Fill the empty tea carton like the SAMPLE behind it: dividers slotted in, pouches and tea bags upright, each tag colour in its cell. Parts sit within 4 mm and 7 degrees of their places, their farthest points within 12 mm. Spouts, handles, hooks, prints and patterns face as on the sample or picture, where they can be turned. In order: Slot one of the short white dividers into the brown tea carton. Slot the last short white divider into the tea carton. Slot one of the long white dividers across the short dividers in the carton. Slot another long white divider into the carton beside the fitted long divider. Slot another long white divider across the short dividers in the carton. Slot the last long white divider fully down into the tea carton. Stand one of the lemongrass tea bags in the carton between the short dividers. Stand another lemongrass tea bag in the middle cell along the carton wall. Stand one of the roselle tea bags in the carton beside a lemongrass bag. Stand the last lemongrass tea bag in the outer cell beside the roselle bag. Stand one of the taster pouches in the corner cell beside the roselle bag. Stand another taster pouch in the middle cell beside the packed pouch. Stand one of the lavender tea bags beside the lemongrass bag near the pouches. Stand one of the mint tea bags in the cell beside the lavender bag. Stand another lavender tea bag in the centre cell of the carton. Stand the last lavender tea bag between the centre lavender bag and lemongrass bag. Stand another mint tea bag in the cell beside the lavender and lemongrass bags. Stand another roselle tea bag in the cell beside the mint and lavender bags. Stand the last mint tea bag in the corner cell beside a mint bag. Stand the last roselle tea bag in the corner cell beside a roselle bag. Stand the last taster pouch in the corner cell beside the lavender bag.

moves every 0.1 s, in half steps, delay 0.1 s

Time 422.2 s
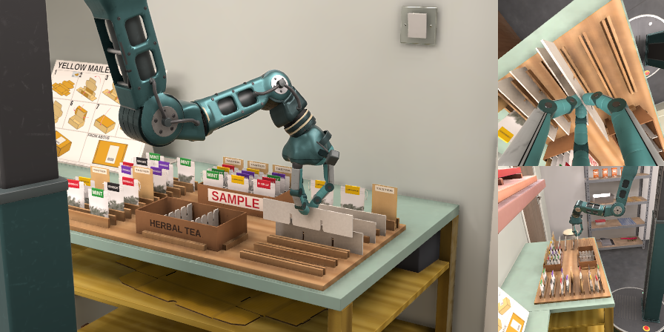C516 R527633637501600501400501505000t500494652i510506652m494503652e457582597

R428486540497494501500
R411496549497494501500
R404502554496494503500
R404502554496492503500
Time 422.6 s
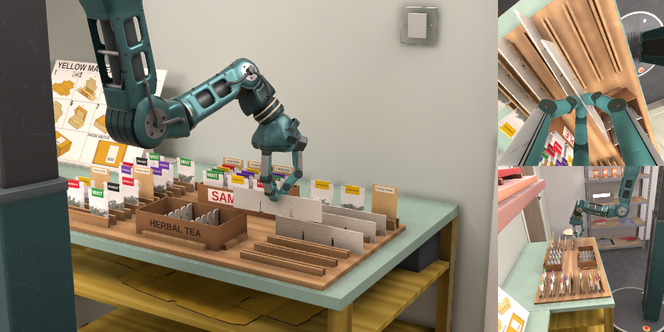C516 R508631647501600498400501501000t500494652i510506652m494503652e452582596

R406502553498492504500
R406500553499494502500
R406500555499494502500
R406502553498492504500
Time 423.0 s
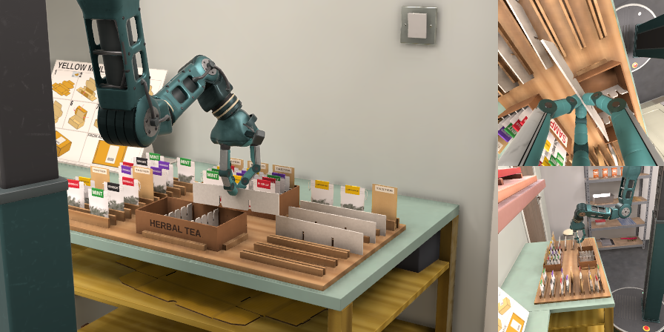C516 R488631659500600497400500495000t500494652i510506652m494503652e448582599

R421502543498494504500
R440500533499496502500
R466500520499498502500
R486500508
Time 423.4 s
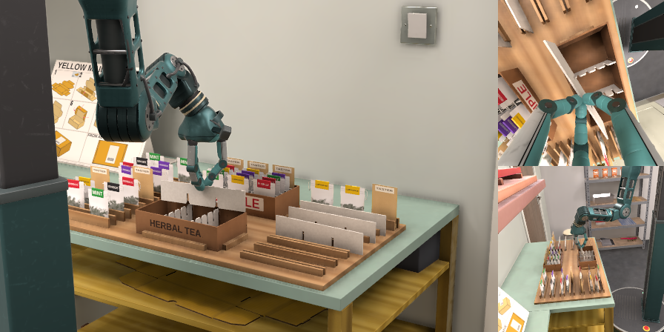C516 R474631666500600495400499492000t500494652i510506652m494503652e446582603

hold
hold
hold
R500496500504498497500
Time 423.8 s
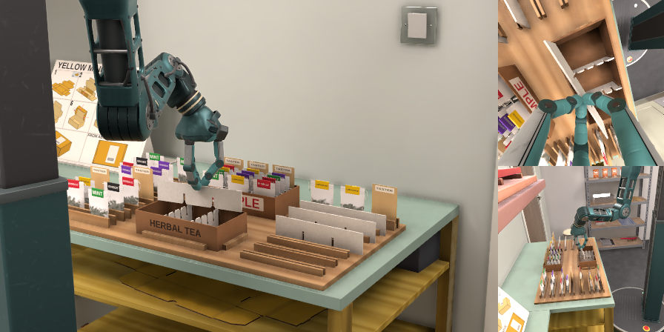C516 R474631667499600495400499492000t500494652i510506652m494503652e446582603

R498494499506496494500
R499500497
R499506497
R500508500
